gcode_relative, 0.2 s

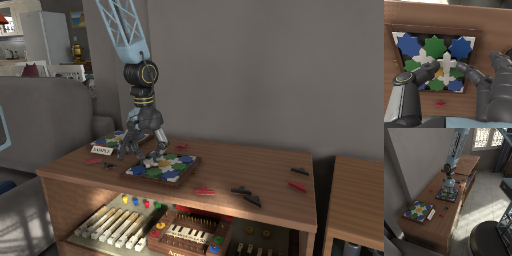R 539 -296 61, 0 0 -100, 34 94 0, 34, tips 0 -30 176, 30 95 176, 0 28 178, -30 98 176. Base. Camera -278 -477 422, 95 4 -31, 3 -100 -4

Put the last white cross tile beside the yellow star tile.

G91 G1 X-0.1 Y-0.2 Z-4.3 A0.0 B0.0 C0.0 S19.4
